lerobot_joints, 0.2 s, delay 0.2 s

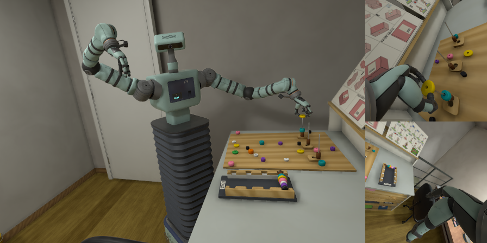R joints 39 127 -9 101 150 -91 42, 339 -421 513, 0 0 -100, 100 0 0, 81, tips 13 -10 103, 18 89 104, 3 90 105. L joints 35 50 -5 72 70 -85 30, 572 464 141, 0 0 -100, -100 -9 0, 17, tips 14 -18 91, 14 -58 92, 5 -38 53. Torso joints 398. Base. Camera 1289 -704 565, -84 47 -29, 52 85 -13
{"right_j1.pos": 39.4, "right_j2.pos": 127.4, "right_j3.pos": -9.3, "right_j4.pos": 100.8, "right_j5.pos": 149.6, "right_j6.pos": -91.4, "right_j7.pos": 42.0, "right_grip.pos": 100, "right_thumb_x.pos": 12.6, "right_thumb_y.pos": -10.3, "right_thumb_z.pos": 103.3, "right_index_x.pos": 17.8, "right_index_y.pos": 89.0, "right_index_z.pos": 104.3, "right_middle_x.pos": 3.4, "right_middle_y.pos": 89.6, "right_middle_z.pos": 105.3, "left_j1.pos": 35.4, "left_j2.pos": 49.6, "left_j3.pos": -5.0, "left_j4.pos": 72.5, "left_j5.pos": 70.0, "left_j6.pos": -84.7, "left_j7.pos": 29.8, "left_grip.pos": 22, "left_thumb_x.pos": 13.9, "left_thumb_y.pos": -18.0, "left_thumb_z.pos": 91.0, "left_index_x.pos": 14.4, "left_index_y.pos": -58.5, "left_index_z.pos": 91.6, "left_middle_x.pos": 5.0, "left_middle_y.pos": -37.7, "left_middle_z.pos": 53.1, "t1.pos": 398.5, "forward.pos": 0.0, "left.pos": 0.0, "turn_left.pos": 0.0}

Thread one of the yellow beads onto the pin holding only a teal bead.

{"right_j1.pos": 39.3, "right_j2.pos": 127.4, "right_j3.pos": -9.2, "right_j4.pos": 100.8, "right_j5.pos": 149.6, "right_j6.pos": -91.4, "right_j7.pos": 42.1, "right_grip.pos": 100, "right_thumb_x.pos": 12.6, "right_thumb_y.pos": -10.3, "right_thumb_z.pos": 103.3, "right_index_x.pos": 17.8, "right_index_y.pos": 89.0, "right_index_z.pos": 104.3, "right_middle_x.pos": 3.4, "right_middle_y.pos": 89.6, "right_middle_z.pos": 105.3, "left_j1.pos": 33.4, "left_j2.pos": 47.2, "left_j3.pos": -6.0, "left_j4.pos": 69.5, "left_j5.pos": 66.4, "left_j6.pos": -78.2, "left_j7.pos": 26.0, "left_grip.pos": 3, "left_thumb_x.pos": 14.4, "left_thumb_y.pos": -22.8, "left_thumb_z.pos": 89.1, "left_index_x.pos": 15.4, "left_index_y.pos": -52.5, "left_index_z.pos": 89.2, "left_middle_x.pos": 5.0, "left_middle_y.pos": -37.2, "left_middle_z.pos": 53.3, "t1.pos": 398.5, "forward.pos": -0.1, "left.pos": 0.0, "turn_left.pos": 0.0}
